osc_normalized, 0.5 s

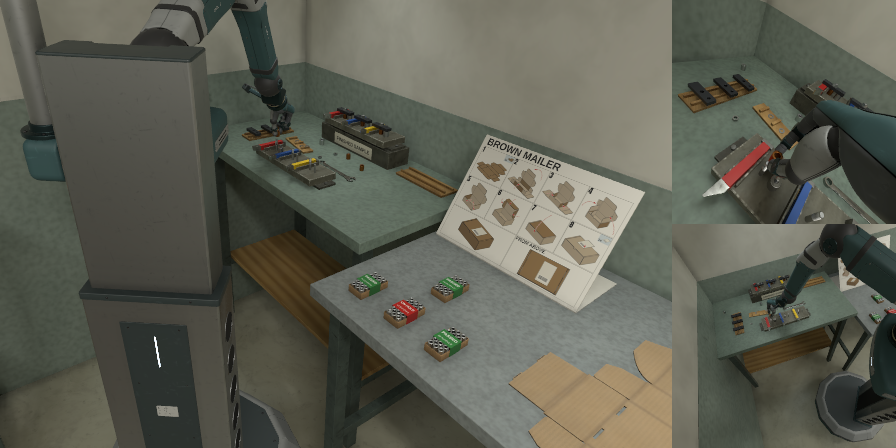R 684 -135 949, 18 23 -96, 82 -58 2, 2, tips 15 34 124, 16 58 125, 7 44 63. Base. Camera -932 -358 1536, 87 1 -50, 4 -100 4

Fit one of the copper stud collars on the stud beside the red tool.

[0.004, 0.019, -0.048, -0.012, -0.019, 0.019, 1.00, 0.000, 0.000, 0.000, 0.000, 0.000, 0.000, 0.000, 0.000, 0.000, 0.000, 0.000, 0.000]
